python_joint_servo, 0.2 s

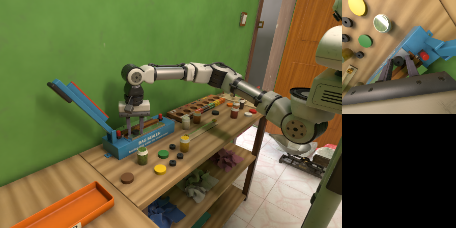R joints 10 104 -88 83 102 -94 109, 729 304 84, 2 -2 -100, 59 81 -1, 34. Torso joints 511. Base. Camera 149 743 495, 61 -67 -42, -73 -68 4
arm.servo_j([0.175, 1.814, -1.543, 1.446, 1.788, -1.643, 1.905])
arm.gripper.move(0.034)
torso.move(0.511)
base.move(0.000, 0.000, 0.000)

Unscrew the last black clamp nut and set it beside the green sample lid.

arm.servo_j([0.177, 1.837, -1.566, 1.447, 1.813, -1.622, 2.280])
arm.gripper.move(0.021)
